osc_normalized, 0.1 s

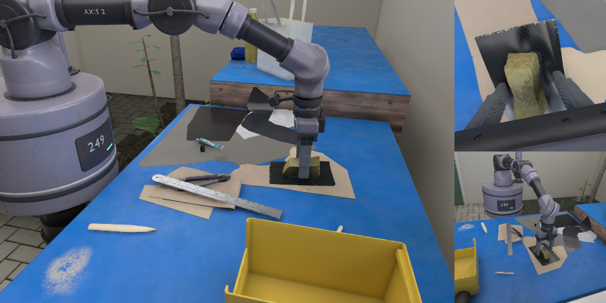R 669 124 26, 3 0 -100, -14 99 0, 72. Camera 667 -658 477, -22 85 -48, 97 25 0

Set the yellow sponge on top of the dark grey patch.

[0.000, 0.000, 0.045, 0.000, 0.000, 0.000, -0.30]
